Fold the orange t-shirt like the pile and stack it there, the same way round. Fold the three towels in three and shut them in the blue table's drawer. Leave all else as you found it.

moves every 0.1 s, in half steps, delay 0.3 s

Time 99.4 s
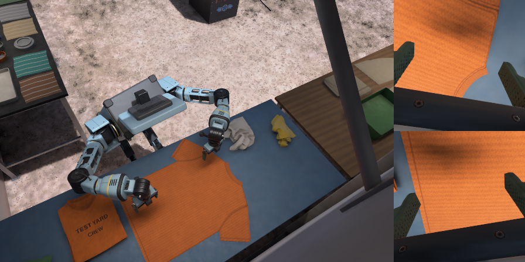C556 R453844363499600500574501567110e377802375 L541853445500600501574500567110e555809520

hold
R500496500 L500496500
R500488500e503510495 L500488500e502508497
R499476502e504510493 L500476500e501508496
R498466499e505498496 L500466500e499498494
R498458499e506488499 L500458500e496488495
R500448500e510484499 L500448500498500499500e494480494
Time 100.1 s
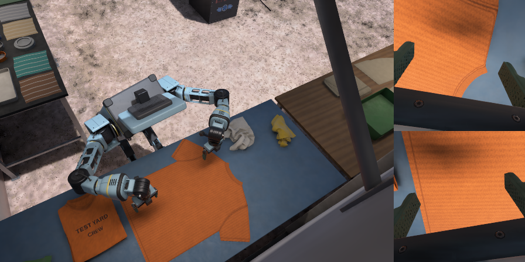C556 R453842363500600500574501567110e378803374 L541851445500600500574500567110e555810520

R500448500498500499500e510478499 L500448500e494476494
R500450500e506472502 L500450500e494470494
R500456500e506472502 L500454500e493470496
R502454501e508470503 L500454500e493468496
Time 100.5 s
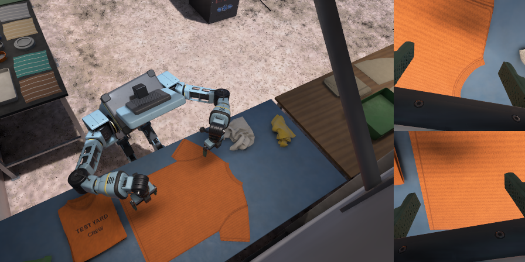C556 R452832363500600499574500567110e379801374 L541840445500600500574500567110e554807519

R500454500e507466504 L500454500e492464497
R499454502e504466505 L500454500e492464497
R500454500e504466505 L500454500e492464497
R500454500e506466506 L500456500e491466499
